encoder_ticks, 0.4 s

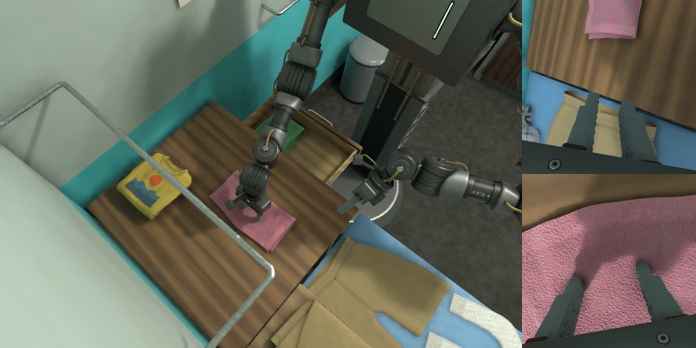R joints 35 -11 -18 41 1 -70 18, 611 -79 780, 14 1 -99, 4 -100 0, 55. L joints 28 42 -75 122 -2 -65 -8, 450 150 919, 63 -23 -74, -77 -2 -64, 22. Torso joints 886. Base. Camera 881 259 1882, -32 -33 -89, -70 71 -2
2443,1927,1842,2518,2062,1252,2249,55,2372,2526,1195,3436,2021,1304,1960,22,886,0,0,2048

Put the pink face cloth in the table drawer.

2448,1925,1843,2502,2062,1263,2250,45,2373,2525,1197,3434,2015,1305,1965,22,885,0,0,2048
